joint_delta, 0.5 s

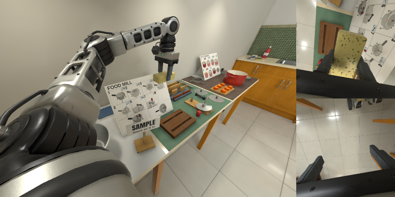R joints 10 130 22 109 -40 102 -151, 282 -320 432, 0 0 -100, 0 100 0, 110. L joints 117 54 -102 75 102 -104 15, 488 373 314, 0 0 -100, 11 99 0, 50. Torso joints 475. Base. Head 48 34. Camera 99 66 505, 55 62 -56, 74 -67 0

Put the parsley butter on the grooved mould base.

R501499500500500500500500 L413462478605491628633498 B500500500 E499500
